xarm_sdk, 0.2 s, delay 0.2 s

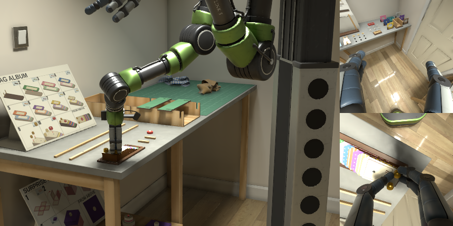R 484 -103 49, 1 1 -100, -2 100 1, 8, tips 0 -14 145, 12 11 146, -12 11 147. L 489 419 523, 76 31 -57, 38 -92 1, 126, tips 0 75 145, 12 -74 147, -12 -74 147. Base. Camera 447 1435 547, -9 -97 -24, -100 10 0
right.set_servo_cartesian([483.9, -102.9, 49.5, 179.4, 0.4, -178.6])
right.set_gripper_position(52)
right.move_thumb(0.0, -13.5, 145.3)
right.move_index(11.5, 11.2, 146.3)
right.move_middle(-11.5, 11.4, 146.9)
left.set_servo_cartesian([489.4, 419.1, 522.8, 178.6, -55.5, 23.6])
left.set_gripper_position(850)
left.move_thumb(0.0, 75.2, 145.4)
left.move_index(11.5, -74.1, 146.5)
left.move_middle(-11.5, -74.1, 146.5)
base.move(0.0, 0.0, 0.0)

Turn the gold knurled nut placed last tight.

right.set_servo_cartesian([482.0, -102.9, 49.5, 179.8, -0.1, -221.9])
right.set_gripper_position(0)
right.move_thumb(0.0, -7.6, 143.3)
right.move_index(11.5, 8.2, 145.3)
right.move_middle(-11.5, 7.4, 145.1)
left.set_servo_cartesian([489.7, 419.3, 522.6, 178.6, -55.5, 23.6])
base.move(-0.1, -0.1, 0.0)
